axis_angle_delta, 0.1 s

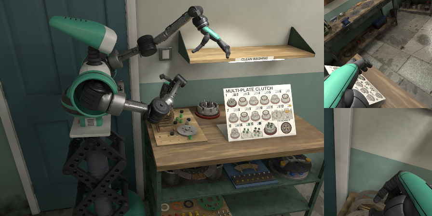R 384 240 164, -42 20 -89, 8 98 19, 3, tips 16 34 124, 16 60 126, 7 43 75, -10 40 66, -22 39 60. L 564 -86 494, -19 -22 -96, -91 41 9, 96, tips 15 34 109, 21 -127 110, 4 -128 111, -13 -128 107, -29 -121 88. Base. Camera 143 -1204 801, 15 88 -44, 99 -17 0

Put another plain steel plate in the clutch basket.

right position: 0.1 0.1 -1.6; rotation: -0.49 -0.69 0.54 0.8; gripper: 0.3; thumb: 0.0 0.0 0.0; index: 0.0 -0.1 0.0; middle: 0.0 0.0 0.0; ring: 0.0 0.0 0.0; little: 0.0 0.0 0.0
left position: 0.0 0.0 0.0; thumb: 0.0 0.0 0.0; index: 0.0 0.0 0.0; middle: 0.0 0.0 0.0; little: -0.1 -0.2 -0.3
base: 0.0 0.0 0.0
